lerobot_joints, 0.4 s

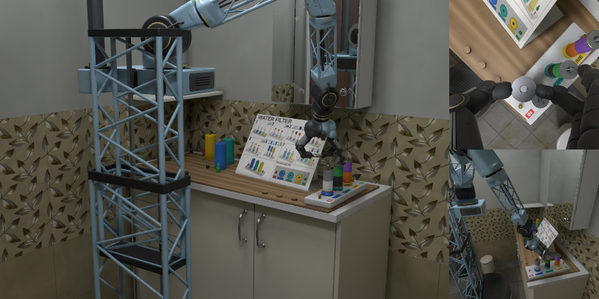R joints 75 62 31 116 -19 8 13, 521 -348 1041, 34 22 -91, 60 -80 3, 33, tips 0 -30 158, 30 94 176, 0 26 160, -30 94 176. Torso joints 854. Base. Camera -1356 -1179 1493, 81 54 -20, 56 -83 0
{"j1.pos": 74.6, "j2.pos": 61.6, "j3.pos": 30.8, "j4.pos": 115.7, "j5.pos": -19.3, "j6.pos": 7.7, "j7.pos": 13.4, "grip.pos": 22, "thumb_x.pos": 0.0, "thumb_y.pos": -29.9, "thumb_z.pos": 157.6, "index_x.pos": 30.3, "index_y.pos": 94.2, "index_z.pos": 176.3, "middle_x.pos": 0.0, "middle_y.pos": 26.1, "middle_z.pos": 160.1, "ring_x.pos": -30.3, "ring_y.pos": 94.1, "ring_z.pos": 176.3, "t1.pos": 853.7, "forward.pos": 0.0, "left.pos": 0.0, "turn_left.pos": 0.0}

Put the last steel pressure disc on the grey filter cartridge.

{"j1.pos": 78.6, "j2.pos": 64.9, "j3.pos": 32.7, "j4.pos": 109.4, "j5.pos": -21.3, "j6.pos": 14.1, "j7.pos": 8.8, "grip.pos": 12, "thumb_x.pos": 0.0, "thumb_y.pos": -22.9, "thumb_z.pos": 155.6, "index_x.pos": 30.3, "index_y.pos": 95.1, "index_z.pos": 176.4, "middle_x.pos": 0.0, "middle_y.pos": 14.1, "middle_z.pos": 155.1, "ring_x.pos": -30.3, "ring_y.pos": 95.0, "ring_z.pos": 176.1, "t1.pos": 853.8, "forward.pos": 0.0, "left.pos": 0.0, "turn_left.pos": 0.0}
